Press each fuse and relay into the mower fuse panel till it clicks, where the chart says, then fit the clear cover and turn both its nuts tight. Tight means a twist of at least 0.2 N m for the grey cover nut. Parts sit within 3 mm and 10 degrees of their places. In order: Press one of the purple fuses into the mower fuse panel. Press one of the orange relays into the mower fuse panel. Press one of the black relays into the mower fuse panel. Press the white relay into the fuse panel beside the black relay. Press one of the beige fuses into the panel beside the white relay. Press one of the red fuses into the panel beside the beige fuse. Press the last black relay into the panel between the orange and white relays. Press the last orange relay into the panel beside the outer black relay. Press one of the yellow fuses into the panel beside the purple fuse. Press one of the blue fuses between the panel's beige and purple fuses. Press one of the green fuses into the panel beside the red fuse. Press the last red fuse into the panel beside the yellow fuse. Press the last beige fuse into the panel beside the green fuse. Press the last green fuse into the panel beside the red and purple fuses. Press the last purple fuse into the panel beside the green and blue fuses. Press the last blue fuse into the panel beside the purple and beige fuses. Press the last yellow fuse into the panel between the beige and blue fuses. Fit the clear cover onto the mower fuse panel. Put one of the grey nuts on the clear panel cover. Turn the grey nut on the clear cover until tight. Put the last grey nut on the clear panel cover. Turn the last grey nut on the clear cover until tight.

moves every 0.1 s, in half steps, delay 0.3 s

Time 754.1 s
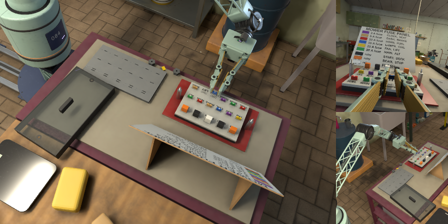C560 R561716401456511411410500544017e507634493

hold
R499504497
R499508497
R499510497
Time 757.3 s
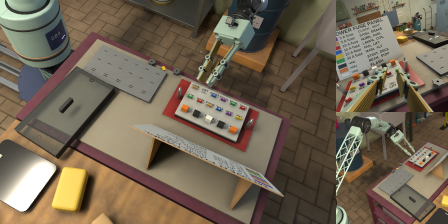C560 R549711409451547427443547568032e494607491

R454508529505562439500
R458508528505564444500
R458508528504566448500
R459508527505568450500
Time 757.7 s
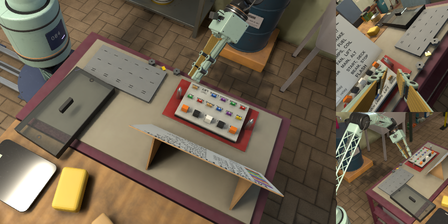C560 R539713415452569446496560580032e483592487

R459508527504568452500
R460508525505570455500
R459506527505572457500
R462506525505574461500
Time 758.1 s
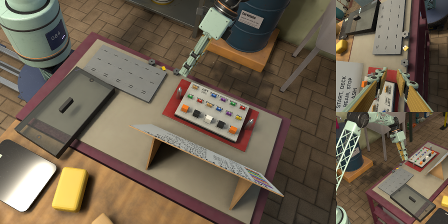C560 R531715421460585466552551568032e471579482

R462506525506574464500
R462508524506574464500
R461506523507574466500
R462506524506576468500
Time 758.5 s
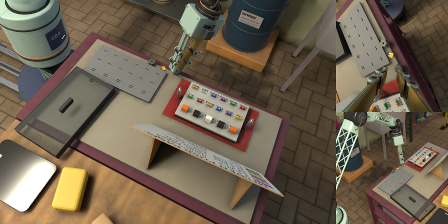C560 R523717426474595483590530531032e457568478

R465508522508574471500
R468508520507564477500
R474510515508550481500
R485512509506534490500
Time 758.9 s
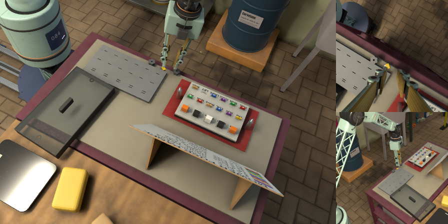C560 R516718431491599495598508480032e443558477

R491510505504518495500
R499506502503506499500
R497502501
R498500499500500500500
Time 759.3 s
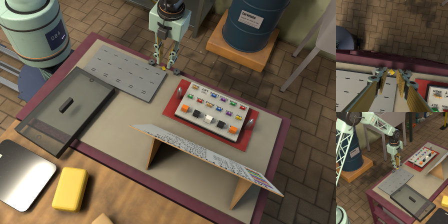C560 R512720434500600499589500455032e438554476

hold
hold
R502506501
R501514503
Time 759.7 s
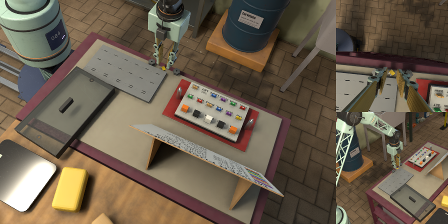C560 R512720434500600500589500454032e438554476

R499526502
R499530502
R500526500
R500516500
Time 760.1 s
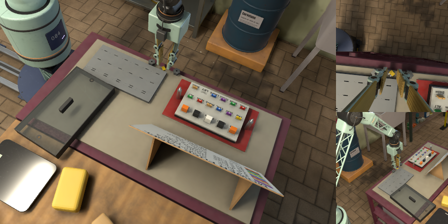C560 R512723434500600500589500454032e439556475

hold
R500502500
hold
R500502500500500500488
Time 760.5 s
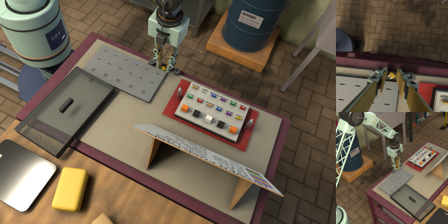C560 R512727434500600500589500454032e441557474

hold
hold
hold
hold
hold
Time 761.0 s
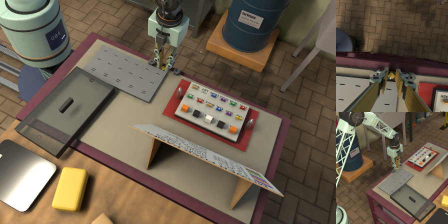C560 R512727434500600500589500454023e441557474

R500494500
R501484498
R494474493
R489474485
R477486471
R471500465
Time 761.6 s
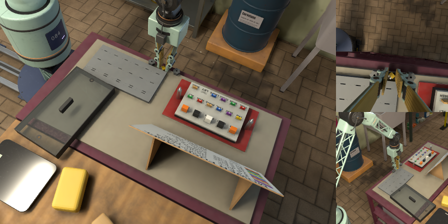C560 R512725434500600500589500454023e439556475

R478510474
R490512487
hold
R500504500499500502510
